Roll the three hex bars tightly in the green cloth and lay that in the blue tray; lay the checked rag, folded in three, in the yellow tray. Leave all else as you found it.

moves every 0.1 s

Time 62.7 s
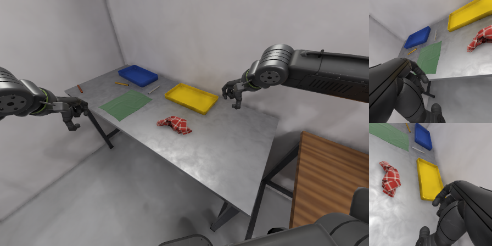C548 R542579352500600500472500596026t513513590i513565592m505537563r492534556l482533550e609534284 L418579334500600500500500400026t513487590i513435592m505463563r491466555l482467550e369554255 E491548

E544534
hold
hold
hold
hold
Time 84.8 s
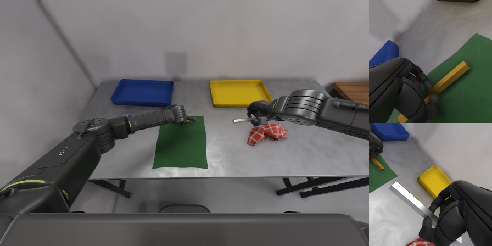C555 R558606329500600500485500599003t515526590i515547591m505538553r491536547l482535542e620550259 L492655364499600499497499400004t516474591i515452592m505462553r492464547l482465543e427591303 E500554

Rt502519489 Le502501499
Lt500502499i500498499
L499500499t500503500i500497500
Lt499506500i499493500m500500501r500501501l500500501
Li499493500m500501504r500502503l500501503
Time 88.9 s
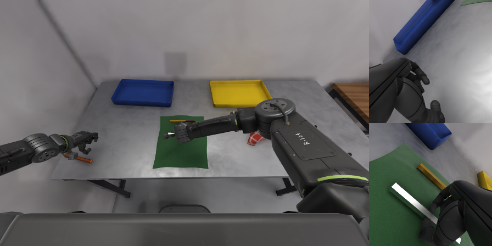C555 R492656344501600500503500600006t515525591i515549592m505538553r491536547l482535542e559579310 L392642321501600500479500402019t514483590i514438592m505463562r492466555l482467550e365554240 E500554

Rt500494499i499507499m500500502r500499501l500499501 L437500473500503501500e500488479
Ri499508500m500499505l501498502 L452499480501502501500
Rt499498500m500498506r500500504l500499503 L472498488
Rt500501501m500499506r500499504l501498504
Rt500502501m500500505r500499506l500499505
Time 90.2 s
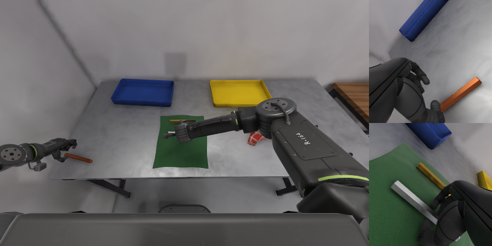C555 R492656344501600500503500600013t515521591i514558591m505536562r491534556l482533550e560578310 L371642313500600500475500403019t514483590i514438592m505463562r492466555l482467550e366550234 E500554

hold
hold
hold
R501496499 L500502499
R501479499 L498518499
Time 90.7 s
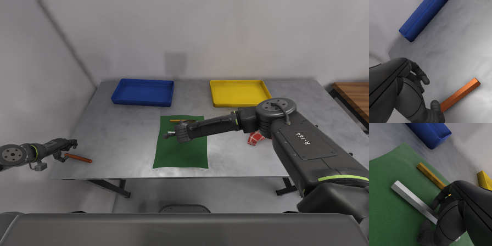C555 R492655344501600500503500600013t515521591i514558591m505536562r491534556l482533550e560578310 L372642312500600500475500403019t514483590i514438592m505463562r492466555l482467550e366550234 E500554

R503460500e509475505 L496534498
R513450502e517459507 L497540498
R526452503e524454505 L497535498500500501500t500497500i500503500
R542465505e538463498 L499523499t501495500i501505500
R554478506e547475490 Li501505500
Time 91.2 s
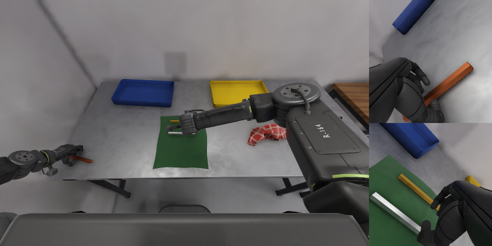C555 R499640345500600500503500600013t515521591i514558591m505536562r491534556l482533550e568566311 L371656312501600500475500403016t514481590i514441592m505463562r492466555l482467550e366556241 E500554

R562488507e551482484 Li500505500
R565493508500501501500e553485479 L501500498t500498500i500505500
R565494509e551486476 Li500505500
R565495509e549487473 Lt500498500i501505500
R565495509e544488472 Lt500497500i501505500
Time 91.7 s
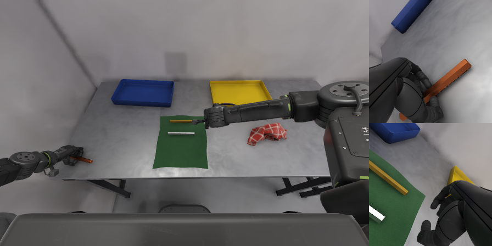C555 R524637349499600500503500600013t515521591i514558591m505536562r491534556l482533550e588559303 L370657312500600500475500403008t514477591i515448592m505463562r492466555l482467550e365557242 E500554

R566496508 Lt500496500i501505500
R566495508 Lt500501500i500501500
R562496508 Lt501494497i501507496m500500499r500500499l500500499
R545496505 Lt502486492i503514490m500500497r500500498l500500498
R526498503 Lt502481489i504518487l501500498
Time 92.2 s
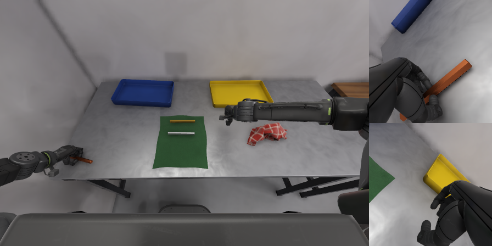C555 R548635352499600500504500600013t515521591i514558591m505536562r491534556l482533550e603556291 L370657312500600500475500403004t515474590i515452591m505463561r492466554l482467549e365557242 E500554

Lt502483491i504516489m500500497r500500498l501500498
Lt502482491i504518489m500500497r500500498l501500498
Lt502481490i504518488r500500498
Lm500500497r500500498l500500498
Rt500500501i500501502m500500501
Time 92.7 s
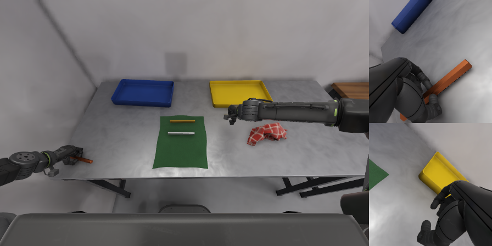C555 R551635353499600500504500600013t515521591i514558591m505536562r491534556l482533550e605556289 L370657312500600500475500403003t515473590i515452592m506463556r492466551l483467546e365557242 E500554

Rt500495507i499507509m500501510r500499504l500500501 Lm500500498r500500498l500500498
Rt500483513i501519513m499509527r500501521l501498512 Lm500500498r500500498
R500499499t500475512i502525510m498533539r498523542l499508532
Rt500474505i504520504m499550531r497551541l494535539
Rt498484500m500537516r497551524l493552524 Lm500499499r499499499l500499499
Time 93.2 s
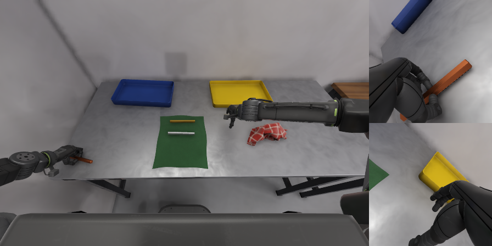C555 R551635353500600500504500600073t515494604i516586605m503574605r489566603l479551590e605556289 L370657312500600500475500403003t515473590i515452592m506463554r492466549l483467544e365557242 E500554

Rt498492499i502505499m500521502r500530505l495543505
Rm500510499r501513498l499522495
Rr501507499l501508497
Rt500506501i500498501m500497500r500500499l501490503 Lr500499499l500499499
Rt500512501i500492501m500489500r500492500l500484504 L500497500
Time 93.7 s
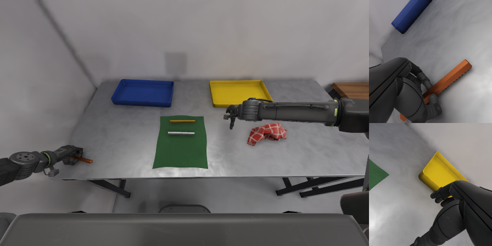C555 R551635353500600500504500600081t513493604i518588605m504586605r489586602l477578590e605556289 L370657312500600500475500403004t515473590i515452592m506462553r491465548l482466543e365557242 E500554

Rt500515501i500488501m500487500r500489500l500494503 L501492500
Rt500513500i500488500m500488500r500489500l500497501 L502473500
Rt500512500i500489500m500488500r500489500l500494500 L505454500
Rt500513500i500489500m500488500r500489500l500488500 L518451505500499501500
Rt500512500i500489500m500488500r500489500l500490500 L536459511499498501500
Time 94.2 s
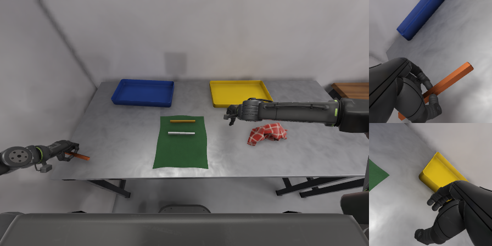C555 R551635352500600500504500600044t513512605i518570606m504568605r489570602l477566592e605556289 L372646313500600500475500403003t515473591i515452592m506462553r491464547l482465543e365551236 E500554

Rt500510500i500489500m500489500r500488500l500496500 L553476518499497500500
Rt500503500i500490500m500495500r500493500l500495500 L562489522500497500500
Rt500503500i500494500m500496500r500494500 L566496524501496500500
Rt500503499i500498499m500499500 L567499525502496500500
Rt501514496i500494498m500495499 L568499524502496500500
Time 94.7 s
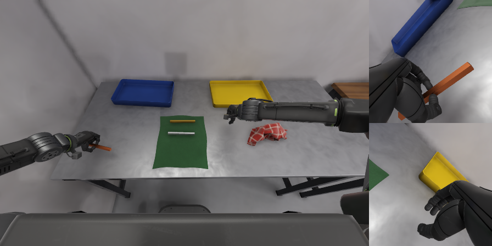C555 R551635352500600500504500600024t513521604i517557605m504557605r489558603l476558592e605556289 L396641321500600499479499402003t515473591i515452592m506462553r491464547l482465543e365555242 E500554

Rt500501500i500498500m499500500 L569500524502496500500
Rt501509498i500494499m500498499 L569500524501496500500
Rt499495502i500502501m500501501 L569501523501496500500e515532549
L568501523501496500500
L569501523501497500500
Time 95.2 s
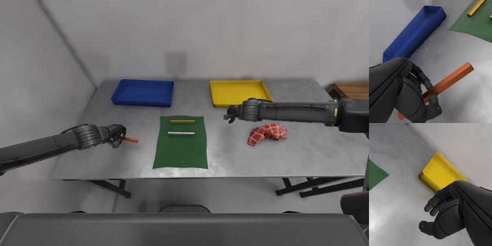C555 R551635352500600500504500600019t513524604i518555605m503556606r489557603l476558592e605556289 L426643331500600500485500401003t515473591i515452592m506462553r491464547l482465543e369567260 E500554

L569501522500497500500
L569501523500497500500
Rt500499500 L569501522500496500500e541531553
L568501522501496500500e546527552
L569501522501496500500e550521551
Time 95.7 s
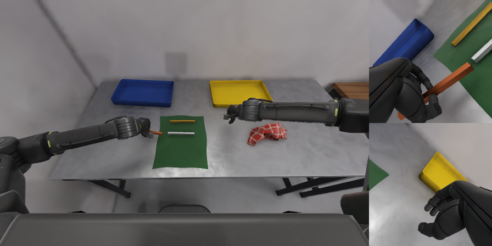C555 R550635352500600500504500600021t512523605i518556605m503556606r489557603l476558592e605556289 L453644341500600499490499401003t515473591i515452592m506462553r491464547l482465543e383580280 E500554

L569501522501497500500e555518548
L568501522501497500500e559517543
L568501522501497500500e562516538
L568503522500497500500e564515533
L566506522500497499500e565513528
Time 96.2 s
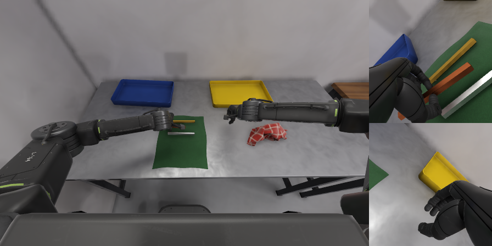C555 R550635352500600500504500600021t512523605i518556605m503556606r489557603l476558592e604556289 L480646350499600499494499400003t515473591i515452592m506462553r491464547l482465543e407588297 E500554

L551516517
L533527510501498499500
L515531504
L505528501501499500500t502485492i503515490
L500519499t500494497i501506497
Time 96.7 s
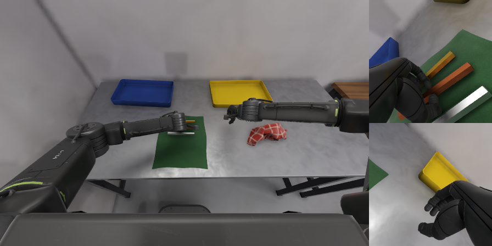C555 R550635352499600500504500600021t512523605i518556605m503556606r489557603l476558592e604556288 L492655354500600499497499400004t515473591i516452592m506462553r491464547l482465543e422593301 E500554

Lt500501500i500499500
Lt500501500
Lt500502500i500498500
Lt500503500i500498500
Lt500505500i499494500m500500501r500500501l500500501
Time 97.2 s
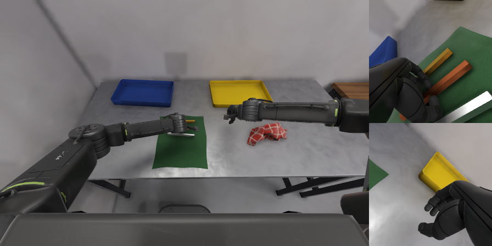C555 R550635352499600500504500600021t512523605i518556605m503556606r489557603l476558592e604556289 L492657354500600500497500400008t514476590i515449592m506462553r491464547l482465543e423595300 E500554

Lt500507500i499492499m500501504l500500502
Lm500502506r500502505l500501502
Lt500502500m500501506r500501503l501501505
Lt500499500i499498500m500500505l500501503
Lr500500502
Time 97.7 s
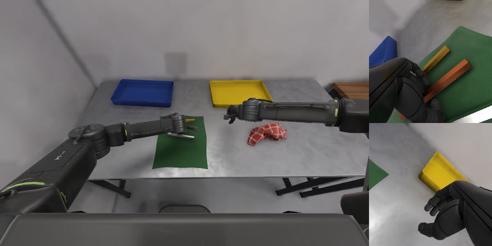C555 R550635352499600500504500600021t512523605i518556605m503556606r489557603l476558592e604556289 L492657354500600500497500400016t514481590i514442591m506464561r491466551l482467547e423595300 E500554

Lt500498500l500500501
Lt500498500i500500501m500500501
Lr500500502l501500501
Ll500500501
Lr500500502l500500501
Li500501500l500500501
hold
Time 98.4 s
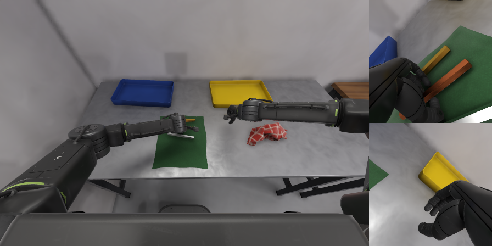C555 R550635352499600500504500600021t512523605i518556605m503556606r489557603l476558592e604556289 L492657354500600500497500400013t514479590i514442592m506464562r492466555l482467549e423595300 E500554

R498499499 L497500499
Ll501500501
hold
hold
L499499499
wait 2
